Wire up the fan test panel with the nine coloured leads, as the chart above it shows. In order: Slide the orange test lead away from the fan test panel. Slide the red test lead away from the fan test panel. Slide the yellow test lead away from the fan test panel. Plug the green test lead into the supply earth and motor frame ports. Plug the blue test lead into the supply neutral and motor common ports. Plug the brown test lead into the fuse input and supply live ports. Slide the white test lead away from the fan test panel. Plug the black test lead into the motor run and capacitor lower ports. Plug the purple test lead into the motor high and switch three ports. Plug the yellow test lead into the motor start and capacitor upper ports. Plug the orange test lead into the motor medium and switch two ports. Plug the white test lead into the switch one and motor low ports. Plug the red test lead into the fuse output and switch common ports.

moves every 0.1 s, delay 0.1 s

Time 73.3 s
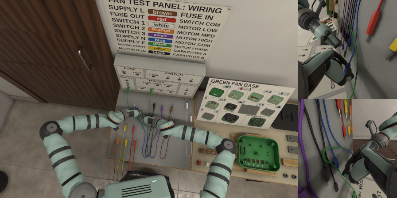C569 R496777333504578562400500507000t515537587i516544589m505538553e582724279 L475776342506579561400505503000t516469590i515451591m506463553e392703291

R488488522496502500500t500500503i500499503m500499509 L494471526494505489500i504518487
R494493509498501500500t501503499i501497499 L497484513497502495500i504518488
R499497500t502511493i502490493m500499505 Lt501486492i503515491m500499499
Rt504518487i504482486m500500498 L501497498t500491495i502511494
Rt503516490i503485489m500500497 Lt500492496i502509495
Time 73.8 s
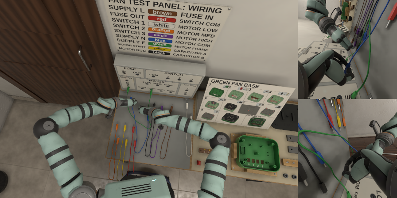C569 R493773341505581558400500509000t515536589i517544591m505536560e577720282 L473767351519581555402518508000t516469590i516451591m505462553e396693291

Rt502511493i502489493m500500497 L501499499
Rt501507496i501494496m500500497
Rt501502498i501498498 L500498499
Rt500499499i500500499m500500497
R500497498i500501500
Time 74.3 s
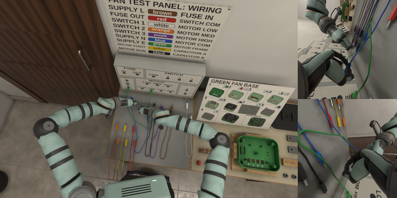C569 R492773341505581558400500509000t514536589i516544591m505536556e577720282 L473767351519581555402518508001t515470590i517451591m505462552e396692291

R500493496501499500500t500495500i500504500m500500501 L501499498
R498489491502498500500t500490501i499510501m500500504
R495488483503498500500t500488501i499512500m500500505
R493491477503497500500i499509500m500500505
R493499477503497500500i499504500m500500505
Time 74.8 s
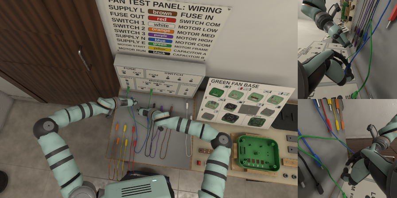C569 R491769336503579561400500506008t514525590i515555592m505536558e579720281 L473767350519581555402518508001t515470590i517451591m505462552e396692291

R494506482503497500500
R497508491503498500500
R499507498i500499500
Rt500501501
R500499499500499500500t500501500
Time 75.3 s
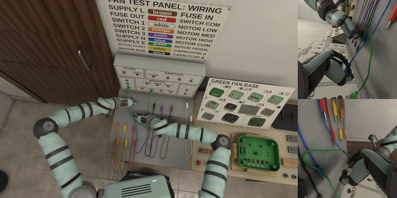C569 R488773331501577564400500502012t514522590i514556592m505536563e579725280 L473767351519581555402518508001t515470590i517451591m505462552e396692291

hold
R501499499 Lt502491495
R501500501 L500498500500500499500
R499501505 L497496504498502497500
R498502510 L493494508497503495500
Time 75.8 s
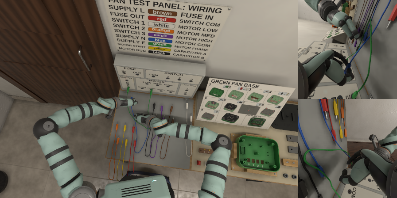C569 R488773331501577564400500502010t514523590i515556592m505536563e579724280 L473767351521582554402519508001t516470590i517451591m505462552e396692291

R497504515 L490493511496504493500
R496506517 L488493513495504492500
R496508515 L489493513496503493500
R497511513 L492494513497503495500
R498514510 L496497513
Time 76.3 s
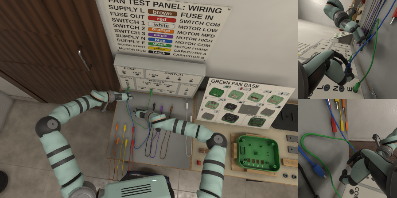C569 R486777340501577564400500501010t514523590i515556592m505536563e573726282 L467764358535582546406533513001t516470590i517451591m505462552e400692293

R500515507 L498499512500500499500e506511506
R505513505 L499499510t502490495e504511505
R511510503 L499499507t502489494i500510495
R516505501 Lt502491495i500509496
R520500499
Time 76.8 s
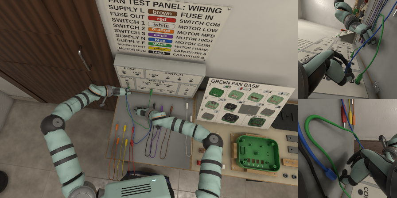C569 R488785344501577564400500502010t514523590i515556592m505536563e572729282 L466764364537582545407534513001t516470590i516451591m505462552e402695295

R520499495 Li502508496
R518499492
R510501486
R503502480
R500501478t501500501
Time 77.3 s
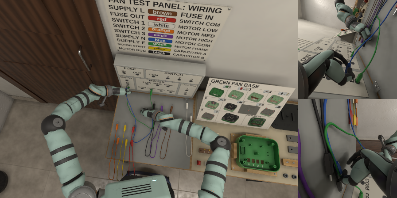C569 R497786340501577564400499502010t514523590i515556592m505536563e581731278 L466764364536582545407534513001t517470590i517451592m505462552e401695295

R500500479
R500501482
R500502485
R500503490t502500500
R501503494t503500500
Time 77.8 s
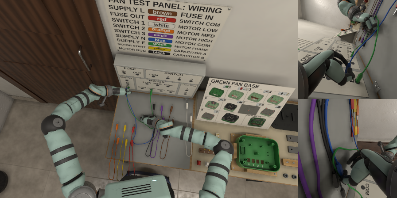C569 R497787331501576564400500502010t512523591i515556592m505536563e585735275 L466764364536582545407534513001t517470590i517451592m505462552e402695295

hold
Rt506499500
hold
Rt507499501
R500500498t508499501
R500495498
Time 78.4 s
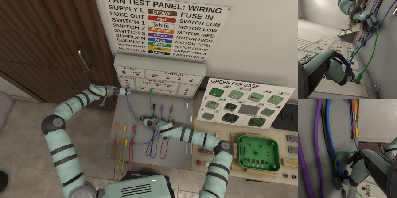C569 R497787330501577564400500501010t512523590i515556592m505536563e585735275 L466764364536582545407534513001t517470590i517451592m505462552e402695295

R502487498
R506478495500499500500t504500500
R510473491500497500500t498501500
R513475490500495500500t496501500
R513480489500495500500
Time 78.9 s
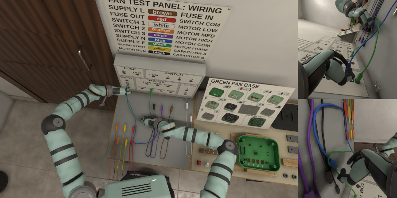C569 R500778327499577564400500498011t518523591i515556592m505536563e590725274 L466764364536582545407534513001t517470590i517451592m505462552e401695295

R510486492500497500500
R506491495500498500500t499500500
hold
hold
R500498499
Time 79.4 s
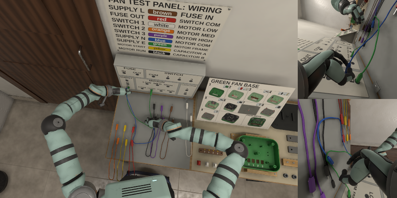C569 R503773325496577564400500494010t515524591i515556592m505536563e594721272 L466764364536582545407534513001t517470590i517451592m505462552e402695295

hold
L501498499
L504497501
L506497502
L504498502
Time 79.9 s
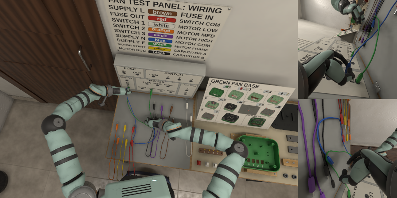C569 R503772325496577564400500494010t515524591i515556592m505536563e594721272 L467764364536582545407534513001t517470590i517451592m505462552e402695295

L501498502
L501498503
L501498503
L500498504
L499498504t499491495
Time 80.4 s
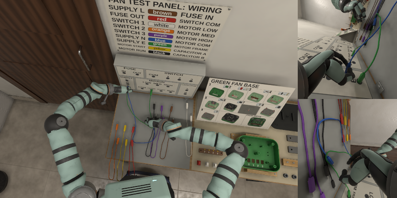C569 R503773325496577564400500494010t515524591i515556592m505536563e594721272 L468763367536582545407534513001t518470590i517451592m505462552e405696296

Lt499490495i501509495
Lt499488494i501511494
Lt499486493i501513493m500500501
Lt500484491i501514491
L500498501t500482489i502517489
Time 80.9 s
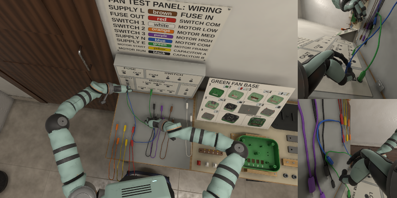C569 R503773324496577564400500494010t515524591i515556592m505536563e594721272 L468764367536582545407534513000t518469590i517451591m505462552e405696296

L499498504t501481488i504518488
L498499506
L497500508t500482488i504518488
L497501509
hold
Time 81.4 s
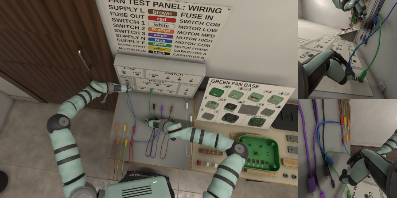C569 R503772324496576564400500494010t515524591i515556592m505536563e594721272 L468763368537582545407534514000t520468589i515451591m505462553e406697297

hold
L497500506
hold
L498500503
L499499498
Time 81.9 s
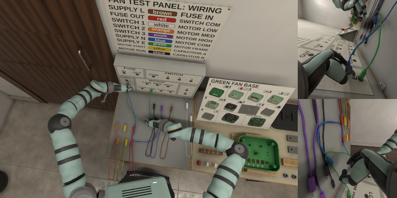C569 R503772324496576564400500494010t515524591i515556592m505536563e594721273 L468763369537582545407534514000t521467588i515451592m505462553e406697297

L500499494
L501498491
L502497491
Lt499486492i504517489m500500499
Lt498490495i503513492
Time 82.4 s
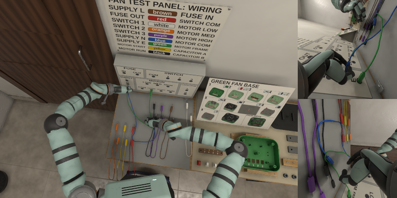C569 R503773325496577564400500494010t515524591i515556592m505536563e594721273 L468763366536582545407534513000t519467589i515451592m505462553e404695296

Lt497494497i502510494
Li502510495
Lt498493496
hold
L500498498500501500500
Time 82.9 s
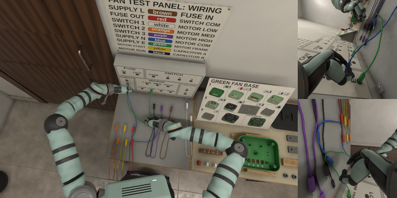C569 R503773325496577564400500494010t515524591i515556592m505536563e594721272 L468763366536582545407534513000t517469589i515451592m505462552e404695296

L498499497500504500500
L497500496500507500500
L496499496501508500500
L496499496501508500500
hold
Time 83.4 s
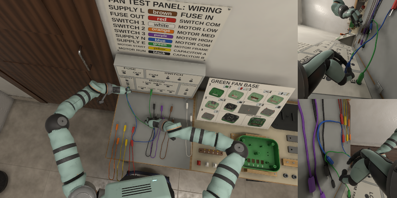C569 R503773325496577564400500494010t515524591i515556592m505536563e594721272 L467764365542581541409534525000t517469589i515451592m505462552e405697297

Lt501492496i502509495
hold
hold
L500499500
L500499501
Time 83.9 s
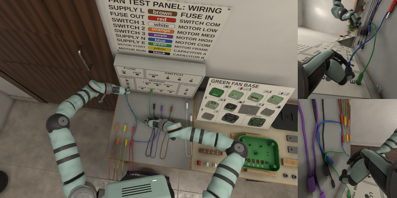C569 R503773325496577564400500494010t515524591i515556592m505536563e594721272 L466764365542581540409534525000t518469589i516451592m505462552e405697297

L500499501
L501498502
L501498503
L501498503
L501498503
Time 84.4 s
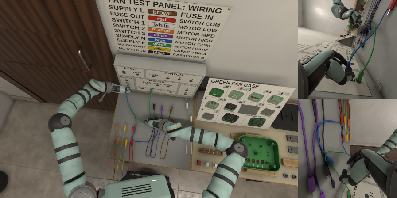C569 R503773325496577564400500494010t515524591i515556592m505536563e594721272 L467764366542581540409534525000t518469589i516451592m505462552e406698297

L501498503
L501498503t500490495i502511494
Lt500488494i502513493m500500501
Lt499486493i501515491
Lt499484491i500517489
